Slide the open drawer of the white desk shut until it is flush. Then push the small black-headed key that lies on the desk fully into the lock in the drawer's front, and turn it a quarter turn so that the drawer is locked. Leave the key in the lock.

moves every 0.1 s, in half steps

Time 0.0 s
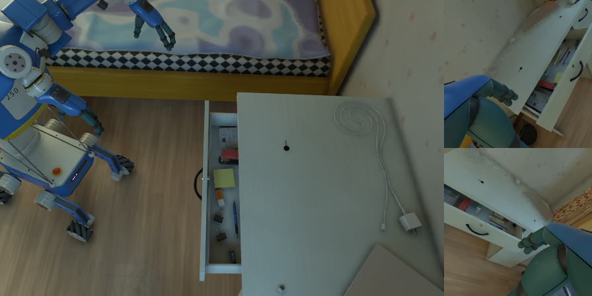C559 R420705389500600500592500462096t515488623i521606624m504606625e345687339 L460705470500600500407500538096t515512623i521394624m504394625e419700549

R498498500 L498498500
Lm500502500
Li498500500m500519499
Li496500500m500544485
Li495500500m501555462
Lm502541456
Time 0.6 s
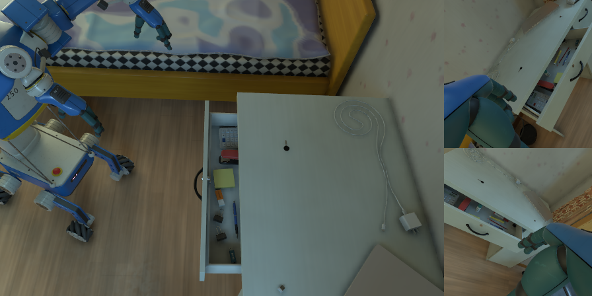C559 R420705389500600500592500462096t515488623i521606624m504606625e345687339 L460706470500600500407500538076t515512623i517395624m505447600e419700549

Li498500500m502518469
Lm501504487
Lm500501494
Lm500500495
hold
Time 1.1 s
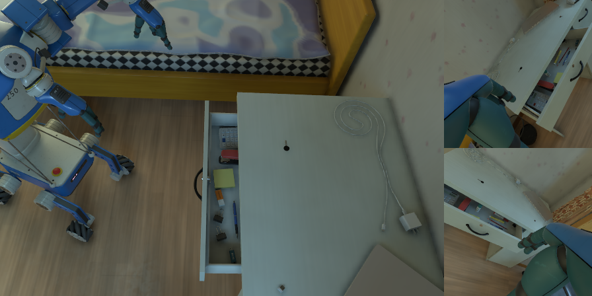C559 R420705389500600500592500462096t515488623i521606624m504606625e345687339 L460706470500600500407500538072t515512623i516395624m506456575e419700549

Ri501500500
Ri502500500m501500500
Rm502500500
Rm502500500
hold
Ri501500500
hold
Rt500501500i500499500m500499500 Lt500499500i500501500
R498506502504500499500t500511501i500485501m500488500 L500498492t500488501i500511501
R502520508513502502500t500512501i500485501 L509504482t500488501i500512501
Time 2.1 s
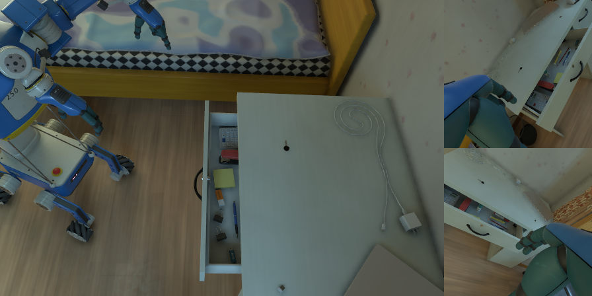C559 R420706390500600501592501462088t515494624i524596626m506600625e345688339 L460706470500600500407500538062t515505624i516402625m506456574e419700549

R507538515523504502500t500514501i500487500m500488500 L518510468t500487499i500515495
R512554520531506504500t500513500i500489500m500488500 L526516456t500489494i500514488
R514562522535508503500t500512500i500488500m500488500 L531518449t500487486i500514483
R513564524537508503500t500512500i500488500m500488500 L530518445t501489485i501511488
R509560525537508503500t500511500i500488500m500488500 L530518447t501489488i501510494
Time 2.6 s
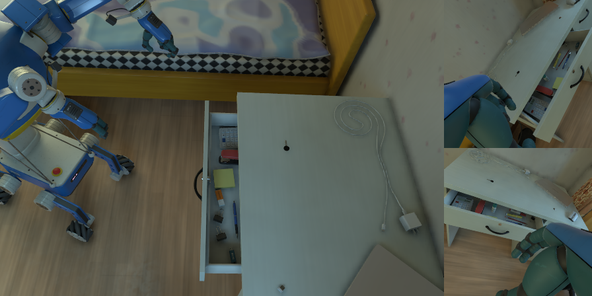C559 R423720396498596528590514459051t515513625i524577625m506581625e346696335 L467710458499600500407499538031t516486610i516424608m506456574e425701540

R507556525538508505500t500510500i500488500m500488500 L530518447t500493496i499498500
R505554524536510507500t500509500i500488500m500488500 L531518449t500494497i500503498m500500499
R505552524536510507500t500510500i500495500m500488500 L530518447t500495499i500503500m500501500
R503550524536510507500t500510500i500494500m500495500 L529518451
R501546524536512507500t500506500m500494500 L526516456m500500501
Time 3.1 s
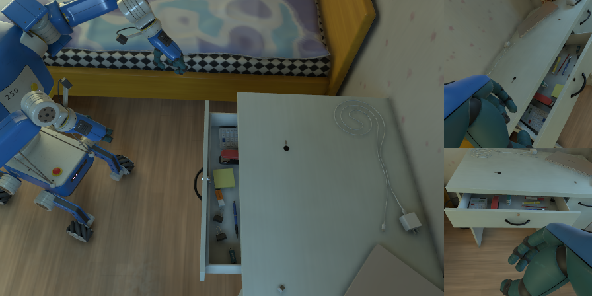C559 R424733403496583556585532459022t515528625i524564626m506565626e345706331 L475715446499600500407499538019t516477607i517429608m506457574e431703528

R499546525534512508500t500504500 L522512465i500501500
R499546525534512508500t500503499i500498499m500497499e489536488 L515508475t501499499i501505498m500500499
R498534519525508505500t501511497i499494498m500495498e490524492 L507504484t501493497i502510496m500500497
R498516511515506503500t500503499i500498499m500498499 Lt501500500i500499500m500500499
Rt500507498i500497499m500496499 Lt500501501m500500501
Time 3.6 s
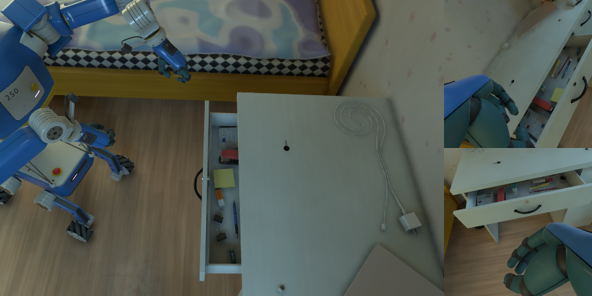C559 R425741407497569572580545460009t516535623i523559624m506560624e343713329 L478717441500600500407500538014t517474605i518434606m506457573e433704523

R498498502500500500500t500508497i500496499m500495498 L498496502
Rt499496501i500503501m500502501
Lt500501500
hold
hold
R496494503 L496494503
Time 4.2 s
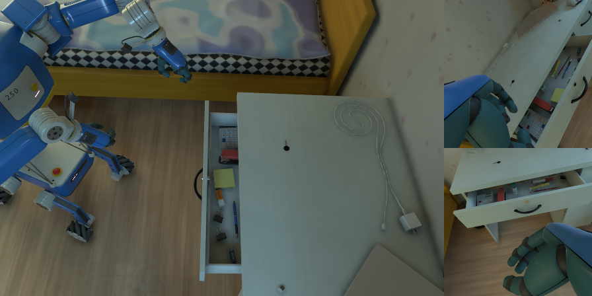C559 R425741408497569572580545461014t515532624i523561625m506561625e343713329 L478717441500600500407500538018t517476606i517430607m506457574e433704523

hold
hold
hold
hold
R498498502502500500500
R497504505506502501500
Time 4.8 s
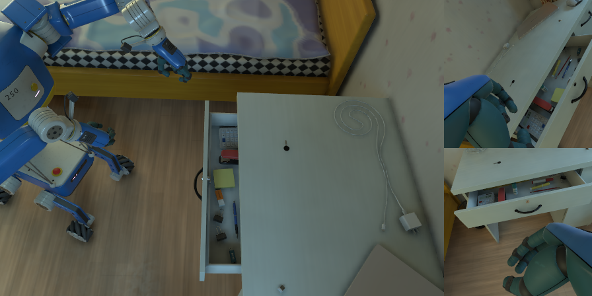C559 R424741408497569573580545461014t515532624i523561625m506561625e343713329 L478717441500600500407500538018t517476606i517430607m506457574e433704523

R496512509513506504500
R494524513522510508500
R494532520533514512500
R492540524542518516500
R489544527551522519500
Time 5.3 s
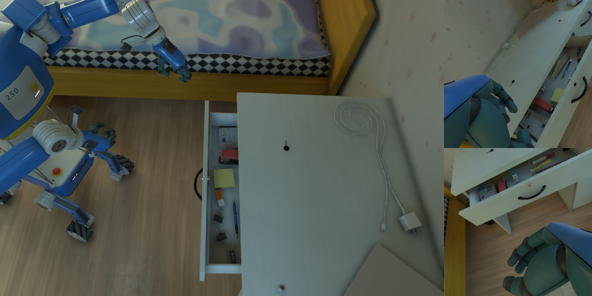C559 R423747413500548588571561466014t515532624i523561625m506561625e341719327 L478717441500600500407500538018t517476606i517430607m506457574e433704523

R485546527560528523500
R483548526567534530500
R482546522574540534500
R481546516579544537500
R479544506581548541500
